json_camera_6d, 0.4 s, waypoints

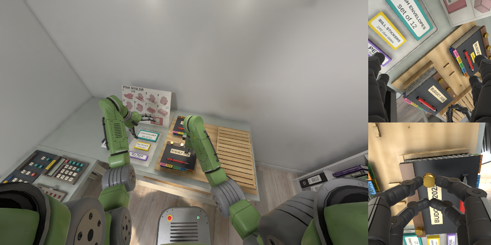R 43 168 751, 0 63 77, -30 74 -60, 15, tips 19 -16 146, 18 15 146, -18 6 143, -18 -7 143. L -247 28 754, 28 40 88, 71 -70 9, 126, tips 18 74 147, 18 -74 147, -18 -74 147, -18 74 147. Base. Camera 837, 0 -63 -77
{"right": {"position": [0.043, 0.168, 0.751], "rotation": [0.954, 0.233, -0.190, -0.301, 0.738, -0.604], "gripper": 0.015, "thumb": [0.019, -0.016, 0.146], "index": [0.018, 0.015, 0.146], "middle": [-0.018, 0.006, 0.143], "ring": [-0.018, -0.007, 0.143]}, "left": {"position": [-0.247, 0.028, 0.754], "rotation": [-0.649, -0.595, 0.475, 0.709, -0.698, 0.095], "gripper": 0.126, "thumb": [0.018, 0.074, 0.147], "index": [0.018, -0.074, 0.147], "middle": [-0.018, -0.074, 0.147], "ring": [-0.018, 0.074, 0.147]}, "base": [0.000, 0.000, 0.000]}

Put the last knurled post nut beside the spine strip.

{"right": {"position": [0.052, 0.163, 0.754], "rotation": [0.898, -0.343, 0.277, 0.440, 0.696, -0.567], "gripper": 0.000, "thumb": [0.019, -0.008, 0.143], "index": [0.018, 0.002, 0.142], "middle": [-0.018, 0.003, 0.142], "ring": [-0.018, -0.004, 0.142]}, "left": {"position": [-0.247, 0.028, 0.754], "rotation": [-0.649, -0.595, 0.474, 0.710, -0.698, 0.095], "gripper": 0.126, "thumb": [0.018, 0.074, 0.147], "index": [0.018, -0.074, 0.147], "middle": [-0.018, -0.074, 0.147], "ring": [-0.018, 0.074, 0.147]}, "base": [0.000, 0.000, 0.000]}
